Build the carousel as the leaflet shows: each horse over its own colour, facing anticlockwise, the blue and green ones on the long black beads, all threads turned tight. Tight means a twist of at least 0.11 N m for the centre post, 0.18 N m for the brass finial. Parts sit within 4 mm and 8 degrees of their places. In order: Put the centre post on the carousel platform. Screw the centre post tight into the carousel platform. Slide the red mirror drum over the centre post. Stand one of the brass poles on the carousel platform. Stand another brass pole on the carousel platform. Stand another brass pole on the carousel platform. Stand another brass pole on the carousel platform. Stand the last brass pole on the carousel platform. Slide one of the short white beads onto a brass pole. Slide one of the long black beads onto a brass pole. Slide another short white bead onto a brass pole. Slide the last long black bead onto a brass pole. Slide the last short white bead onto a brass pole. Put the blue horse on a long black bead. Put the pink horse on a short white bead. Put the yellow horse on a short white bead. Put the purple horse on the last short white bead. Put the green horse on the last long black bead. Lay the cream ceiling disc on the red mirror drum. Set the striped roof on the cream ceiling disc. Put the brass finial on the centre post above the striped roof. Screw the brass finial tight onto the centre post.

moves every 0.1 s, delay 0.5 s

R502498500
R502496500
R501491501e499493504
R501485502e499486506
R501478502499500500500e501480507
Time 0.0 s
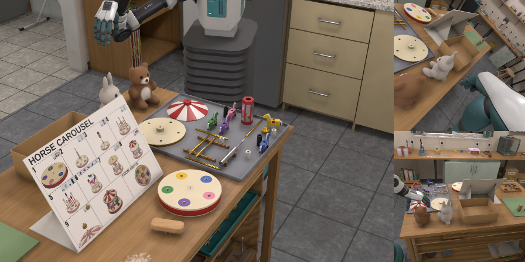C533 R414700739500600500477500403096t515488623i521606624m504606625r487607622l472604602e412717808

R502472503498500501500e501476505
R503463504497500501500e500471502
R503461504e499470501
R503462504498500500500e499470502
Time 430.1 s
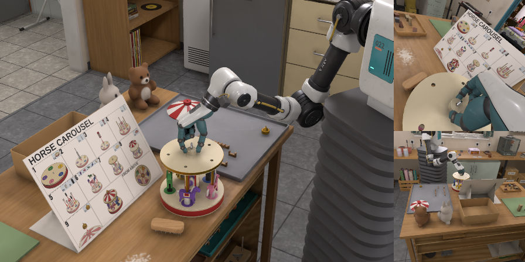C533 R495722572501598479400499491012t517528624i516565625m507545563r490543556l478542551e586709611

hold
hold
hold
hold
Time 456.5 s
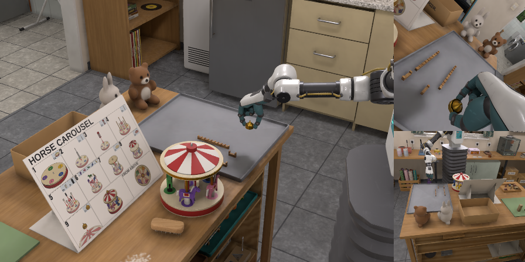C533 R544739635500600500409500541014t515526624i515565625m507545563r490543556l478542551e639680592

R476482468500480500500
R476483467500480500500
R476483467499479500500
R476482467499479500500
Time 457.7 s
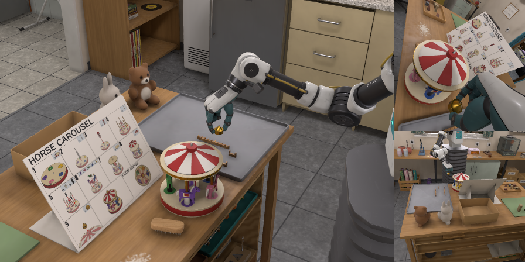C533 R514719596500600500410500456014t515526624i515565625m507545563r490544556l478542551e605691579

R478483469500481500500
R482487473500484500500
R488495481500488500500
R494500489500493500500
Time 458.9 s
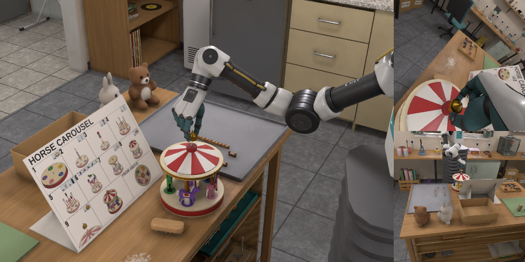C533 R495709572500600500445500417014t515526624i515565625m507545563r490544556l478542551e574683562

hold
R500499498
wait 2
R500500499501501501500
R500503499502501501500
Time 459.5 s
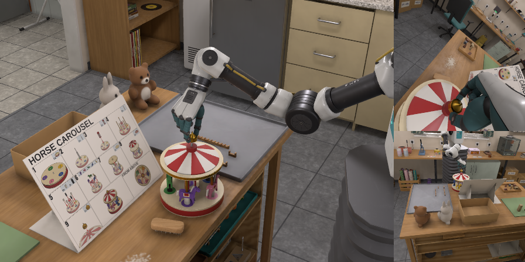C533 R495710571500600500445500417014t515526624i515565625m507545563r490544556l478542551e574684561

R501505498
R501505498
hold
hold
hold
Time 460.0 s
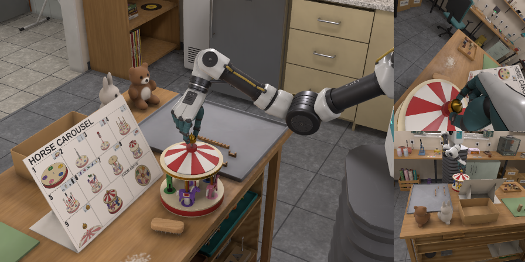C533 R495711571499600500444500417014t515526624i515565625m507545563r490544556l478542551e574684561

R501499500499505499500
R502499500498513499500
R502499500499530499500
R502499500500544500500
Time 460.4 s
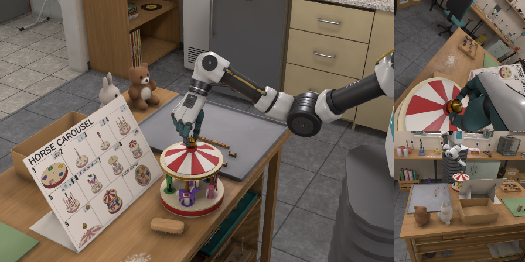C533 R495713571499600501444500417014t515526624i515564625m507545563r490544556l478542551e575685560

R502499499500553500500
R502499499500555500500
R501499499500556500500
R501499499501556500500
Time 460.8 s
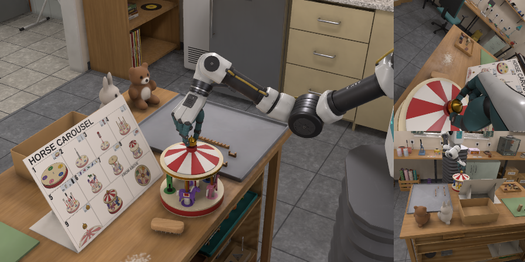C533 R495713571500600500435500424014t514526624i515565625m507545563r490544556l478542551e576686560

R501499499501556500500
R501498499501555499500
R501499499501555499500
R501499498501556499500
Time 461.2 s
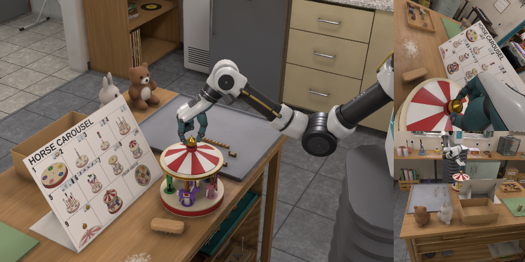C533 R495713571500600499401500484014t514526624i515565625m507545563r490544556l478542551e585696552

R501499498501556499500
R501498498501555499500
R501498498500556499500
R500499498500556500500
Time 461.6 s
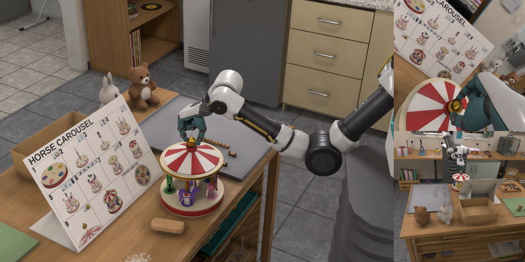C533 R495713572500600499417500556014t514526624i515565625m507545563r490544556l478542551e583699535

R500499498500555500500
R501498498501553500500
R501498498500541499500
R501498498500527500500
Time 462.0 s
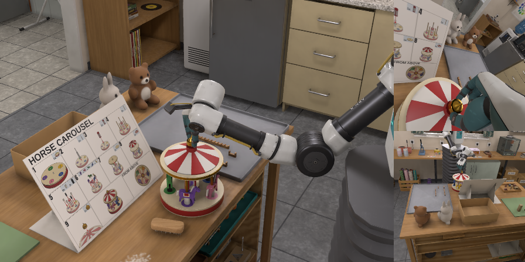C533 R495713572500600500478500598014t514526624i515565625m507545563r490544556l478542551e574693525

R501498499500513500500
hold
hold
hold
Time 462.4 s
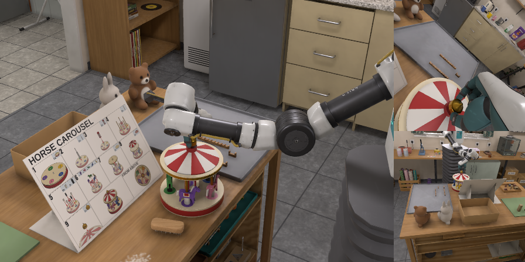C533 R495713572500600501549500587013t513526624i515565625m507545563r490544556l478542551e561679527

Rt502507499i501493499
R500499498499499500500t499500500i500499500
R500499498500497500500t500498500i500502500
R500499498500492500500t500496500i500504500
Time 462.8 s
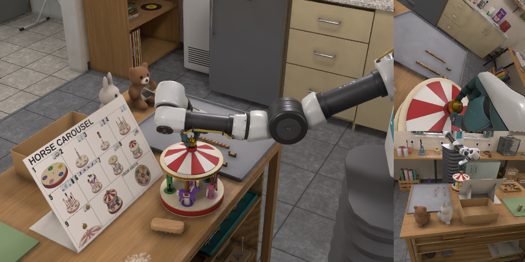C533 R495713572500600501563499578014t514526624i515565625m507545563r490544556l478542551e556671530

R501499498500477501500t500495500i500504500
R501498499500460501500t500498500
R502498499500450500500
R502498499500447500500t501500500i500502499m500499505r500498504l500498504
R502498499501446500500m500498507r500499503l500499503
R501499499501446500500m500498507r500498506l501498506
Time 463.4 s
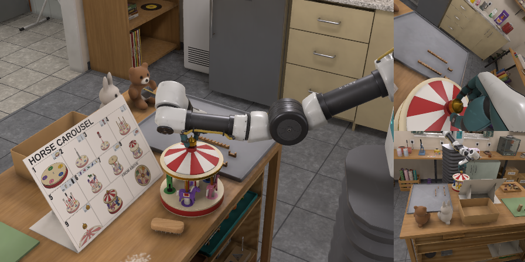C533 R495713571501600500559500581017t513524624i515568626m507545563r490544556l478542551e557672529

R501498499501445500500t501499500i500501500m500500506r500499503l501500503
R501498499500445500500l500500503
R501498499500446501500t501499501m499501503r500500502l500500502
R501498499500446500500
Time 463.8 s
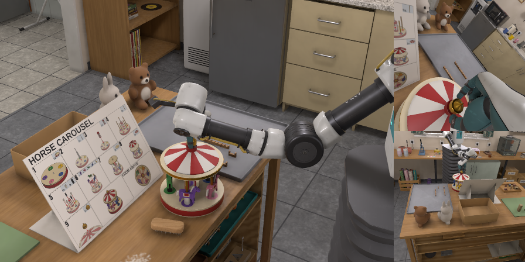C533 R495713571500600499502501600021t513522624i515571626m507544564r490543556l478541551e568688525

R501498499500446500500r500500502
R501498499500446500500r500500502l501500501
R501498498499446500500r500500502
R500498499499445500500
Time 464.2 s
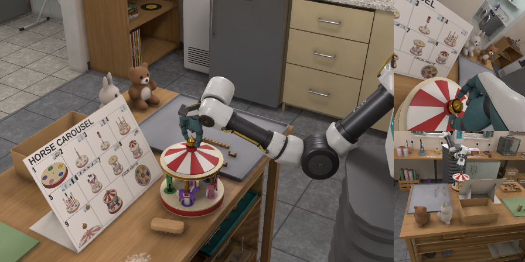C533 R495713572500600500433500575022t515521624i515573625m507543573r490541562l478540556e579697528

R501498499499445500500r500499501l500499501
R501498499499446500500r500499501
R501498499499446499500
R501498499499447499500
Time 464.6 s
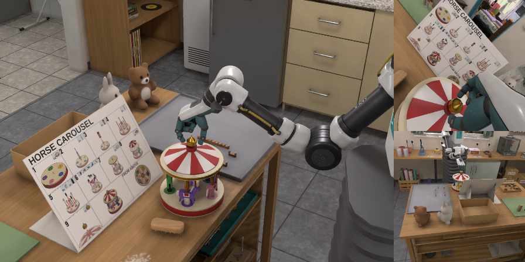C533 R495713572500600501401500511023t515521625i515573625m506543574r490541564l478540558e585699543

R501497499499451500500
R501497499500457500500
R501497499500462500500
R502497498500470500500
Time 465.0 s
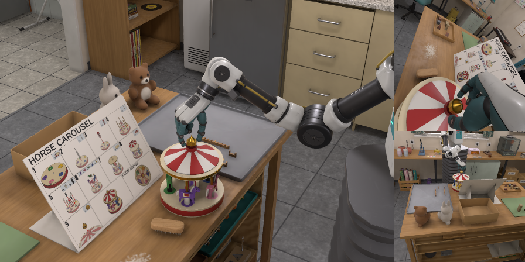C533 R495713571500600501420500440023t515521625i515573625m506543574r490540566l479539560e581691558

R502498498500478500500
hold
R502498499501496501500
hold
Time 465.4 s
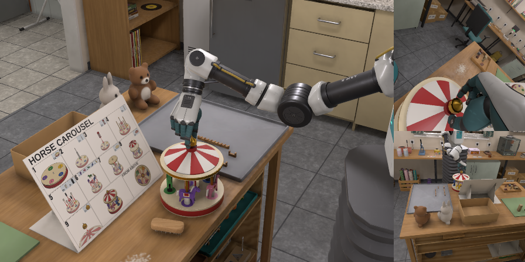C533 R495713572500600500474500403023t515521625i515573625m506543574r490540566l478539560e567675560

R502498499
hold
hold
hold
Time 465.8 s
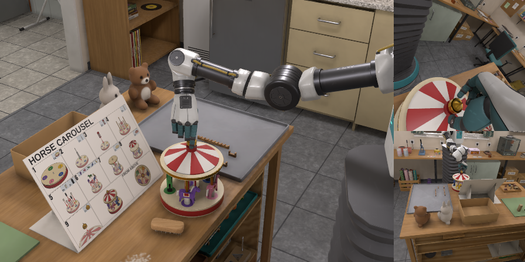C533 R494713571501600499506499400023t515521625i515573625m506543574r490540566l478539560e558662558

R502498498
hold
hold
hold
Rt500506499i500496500
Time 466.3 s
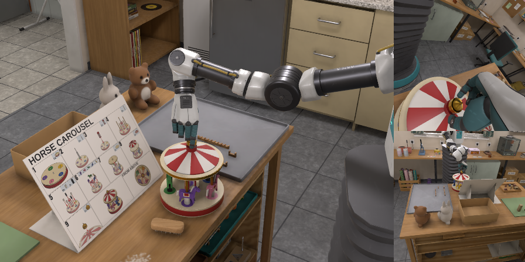C533 R495713572500600500506500400023t515521625i515573625m506543574r490540566l478539560e558663558

R502498499500501500500
hold
R502498498500501500500t500503500i500496500
R502498498500502500500
R502498498500506500500t500498500i500496500
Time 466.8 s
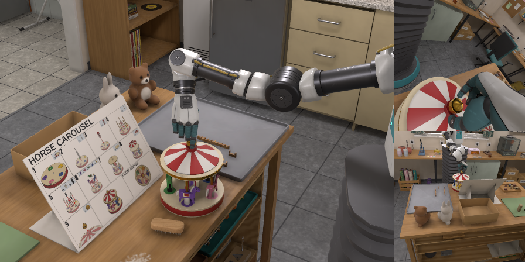C533 R495713571500600500506500400023t515521625i515573625m506543574r490540566l478539560e558663558

R501499499500516500500t500501500i500499500
R501499499500527500500t501507499i501494499m500500499r500500499l500500499
R502498499500534500500t501513497i501489497m501500497r500500497l501500497
R502498499500541500500t501513496i501487496
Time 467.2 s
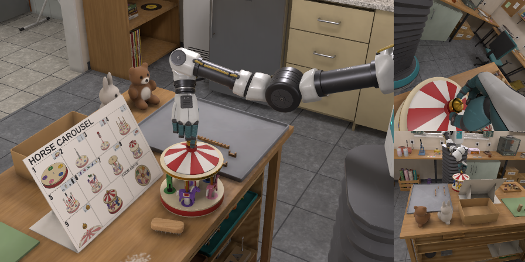C533 R495713572500600500505500400015t515526624i515569625m506543574r490540566l478539560e559665558

R502498498500549500500t502514497i501486496m500500497r500500497l501501497
R501498498500553500500m500500497r500500497l501501497
R501498498500555500500m500500497
R501498498500554500500m500500497r500500497l500500498
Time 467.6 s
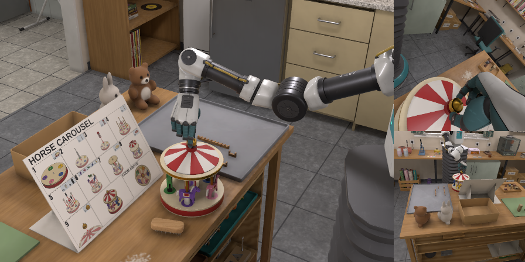C533 R495713572500600500479500402014t515527624i516567625m506543573r490540565l478539559e564672559

R501498498500555500500
R500498498500555500500m500500497r500501497l500500498
R500498499501555500500
R501498499501554500500m500500497l500501498
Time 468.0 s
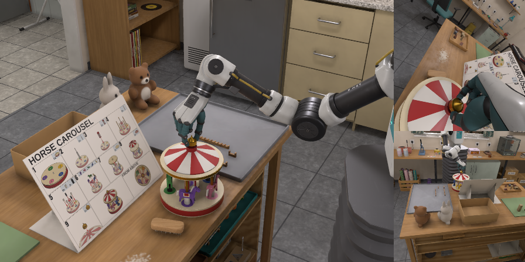C533 R495713572501600500424500435012t514528624i515567625m507543569r490540561l479540555e579688560

R501498499501554500500m500501498r499501499
R501498499501554499500
R500498498501555499500
R500498499501555499500m500501499r500501499l500501499
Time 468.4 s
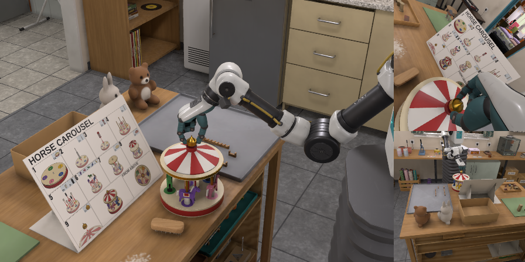C533 R495713571500600499400500505012t514528624i515567625m507543566r490540558l479540553e585698548

R501498499501555500500
R501498499501554500500
R501498499501555500500
R501498499500555500500
